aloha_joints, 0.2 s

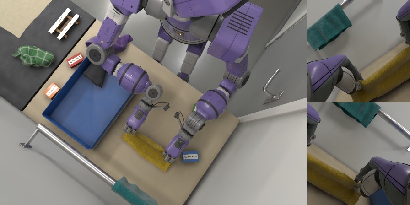R joints 63 19 -86 104 -23 -93 92, 494 0 69, 49 -9 -86, 85 -15 50, 0, tips 15 40 123, 23 54 126, 4 54 125, -12 58 120. L joints 18 24 -12 111 9 -37 15, 526 183 69, 50 -8 -86, -85 15 -50, 0, tips 10 -43 122, 21 -52 126, 5 -58 128, -12 -52 120. Torso joints 482. Base. Camera 498 108 1302, -13 -7 -99, -44 90 0
[0.316, 0.412, -0.204, 1.937, 0.161, -0.652, 0.260, 0.00, 0.010, -0.043, 0.122, 0.021, -0.052, 0.126, 0.005, -0.058, 0.128, -0.012, -0.052, 0.120, 1.091, 0.331, -1.503, 1.815, -0.396, -1.623, 1.611, 0.00, 0.015, 0.040, 0.123, 0.023, 0.054, 0.126, 0.004, 0.054, 0.125, -0.012, 0.058, 0.120, 0.482, 0.000, 0.000, 0.000]

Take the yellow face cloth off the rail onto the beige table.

[0.247, 0.414, -0.189, 1.950, 0.146, -0.602, 0.261, 0.00, 0.019, -0.068, 0.110, 0.019, -0.033, 0.117, 0.005, -0.043, 0.120, -0.012, -0.051, 0.120, 1.053, 0.326, -1.537, 1.812, -0.448, -1.637, 1.647, 0.00, 0.019, 0.067, 0.110, 0.019, 0.034, 0.117, 0.005, 0.045, 0.120, -0.012, 0.058, 0.120, 0.482, 0.000, 0.000, 0.000]
